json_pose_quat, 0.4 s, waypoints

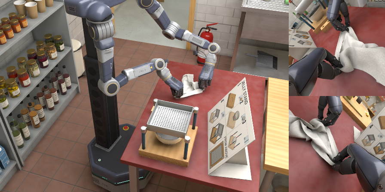R 384 43 16, 0 0 -100, 98 20 0, 0, tips 14 38 125, 25 50 126, 6 52 126, -10 40 66, -21 39 59. L 486 195 15, 0 0 -100, -5 100 0, 0, tips 15 -38 125, 25 -49 125, 6 -52 125, -10 -40 66, -22 -39 60. Base. Camera 916 -1296 1205, -37 67 -64, 88 48 0
{"right": {"position": [0.384, 0.043, 0.016], "rotation": [0.003, 0.632, 0.775, -0.001], "gripper": 0.000, "thumb": [0.014, 0.038, 0.125], "index": [0.025, 0.050, 0.126], "middle": [0.006, 0.052, 0.126], "ring": [-0.010, 0.040, 0.066], "little": [-0.021, 0.039, 0.059]}, "left": {"position": [0.486, 0.195, 0.015], "rotation": [0.001, -0.024, 1.000, -0.002], "gripper": 0.000, "thumb": [0.015, -0.038, 0.125], "index": [0.025, -0.049, 0.125], "middle": [0.006, -0.052, 0.125], "ring": [-0.010, -0.040, 0.066], "little": [-0.022, -0.039, 0.060]}, "base": [0.000, 0.000, 0.000]}

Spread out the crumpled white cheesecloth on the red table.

{"right": {"position": [0.385, 0.042, 0.037], "rotation": [0.002, 0.633, 0.774, -0.003], "thumb": [0.016, 0.053, 0.120], "index": [0.022, 0.043, 0.123], "middle": [0.006, 0.045, 0.123], "ring": [-0.010, 0.040, 0.063], "little": [-0.021, 0.039, 0.056]}, "left": {"position": [0.487, 0.195, 0.037], "rotation": [-0.001, -0.025, 1.000, -0.002], "thumb": [0.015, -0.045, 0.124], "index": [0.024, -0.046, 0.124], "middle": [0.007, -0.051, 0.125], "little": [-0.021, -0.039, 0.060]}}
